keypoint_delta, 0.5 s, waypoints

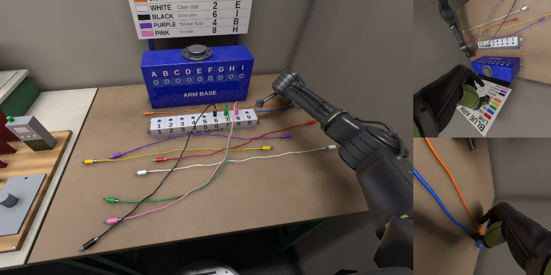R 351 491 633, 64 76 8, -11 0 99, 14, tips 15 26 124, 15 68 125, 6 43 74, -10 40 66, -21 39 59. L -247 21 499, -12 60 79, -80 -54 28, 14, tips 15 -26 125, 15 -67 125, 6 -44 75, -10 -40 66, -21 -39 59. Base. Head -8 49. Camera 504, 0 75 66, 100 0 0

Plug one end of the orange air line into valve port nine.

R500502500499500506500500492t500504500i500494500m500500500r500500500l500500500 L500500500497497501504502498t500501499i500500500m500500500r500500500l500500500 B500500500
